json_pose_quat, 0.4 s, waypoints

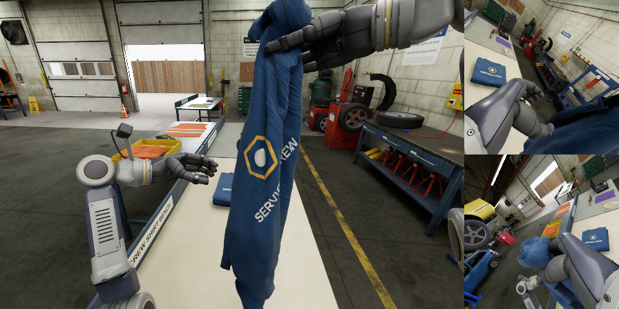R 490 -18 771, -10 96 -25, 99 10 -1, 1, tips 15 36 124, 21 51 126, 2 52 126, -13 48 122, -28 88 110. L 560 112 501, -9 -96 -25, -100 10 0, 60, tips 15 -9 124, 21 -84 126, 4 -84 125, -12 -85 121, -28 -87 109. Base. Head 6 23. Camera 127 9 738, 92 9 -39, 10 -100 0
{"right": {"position": [0.490, -0.018, 0.771], "rotation": [0.456, -0.532, -0.586, -0.407], "gripper": 0.001, "thumb": [0.015, 0.036, 0.124], "index": [0.021, 0.051, 0.126], "middle": [0.002, 0.052, 0.126], "ring": [-0.013, 0.048, 0.122], "little": [-0.028, 0.088, 0.110]}, "left": {"position": [0.560, 0.112, 0.501], "rotation": [0.452, 0.532, -0.586, 0.411], "gripper": 0.060, "thumb": [0.015, -0.009, 0.124], "index": [0.021, -0.084, 0.126], "middle": [0.004, -0.084, 0.125], "ring": [-0.012, -0.085, 0.121], "little": [-0.028, -0.087, 0.109]}, "base": [0.000, 0.000, 0.000], "head": [0.099, 0.400]}

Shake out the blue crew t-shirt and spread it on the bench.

{"right": {"gripper": 0.000, "thumb": [0.020, 0.073, 0.105], "index": [0.019, 0.029, 0.115], "middle": [0.005, 0.041, 0.120], "ring": [-0.012, 0.047, 0.121]}, "left": {"position": [0.559, 0.109, 0.500], "rotation": [0.455, 0.529, -0.589, 0.407], "gripper": 0.055, "thumb": [0.015, -0.014, 0.124], "index": [0.021, -0.081, 0.126], "middle": [0.004, -0.080, 0.125], "ring": [-0.012, -0.081, 0.121], "little": [-0.027, -0.083, 0.109]}}
